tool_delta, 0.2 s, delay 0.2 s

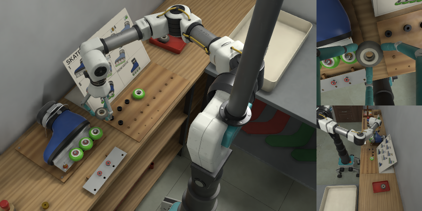R -177 1358 981, -1 100 0, 98 1 19, 52, tips 0 -32 199, 28 16 199, -28 16 199. Base. Camera 1487, 3 80 60, 100 -4 0

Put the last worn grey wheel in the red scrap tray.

R597588499499500514486t500509498i487493496m514491496
